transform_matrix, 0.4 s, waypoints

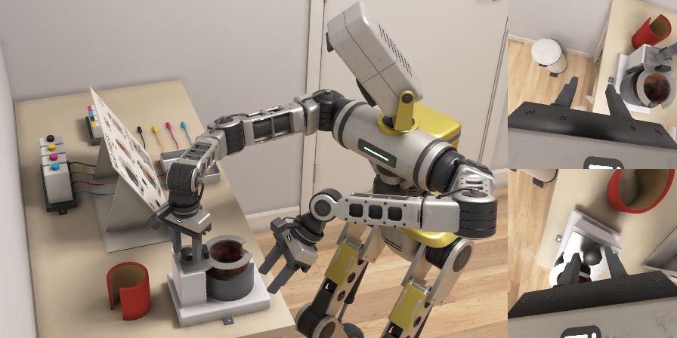R 583 -154 159, 0 0 -100, 25 -97 0, 44. L 541 74 205, 52 -26 -82, -44 -90 0, 52. Base. Camera 1419 961 1355, -56 -60 -57, -73 68 1
right matrix: 0.968 0.249 -0.001 0.583 0.249 -0.968 -0.002 -0.154 -0.001 0.002 -1.000 0.159; gripper: 0.044
left matrix: 0.732 -0.443 0.517 0.541 -0.362 -0.896 -0.255 0.074 0.577 0.000 -0.817 0.205; gripper: 0.052
base: 0.000 0.000 0.000

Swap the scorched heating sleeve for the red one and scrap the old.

right matrix: 0.806 -0.592 -0.001 0.583 -0.592 -0.806 -0.001 -0.154 0.000 0.001 -1.000 0.160
left matrix: 0.729 -0.443 0.522 0.541 -0.361 -0.896 -0.257 0.074 0.582 -0.001 -0.813 0.206
